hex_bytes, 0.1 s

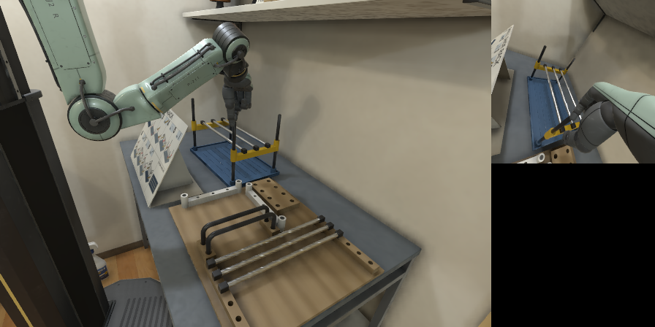R -27 243 777, 1 100 5, 18 -5 98, 13, tips 20 33 148, 21 78 150, 8 52 89, -13 49 80. Base. Camera 524, 2 46 89, 100 -5 0

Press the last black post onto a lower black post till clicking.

7FD7F9827800800800E40800800800800800800800800800800800800800800800
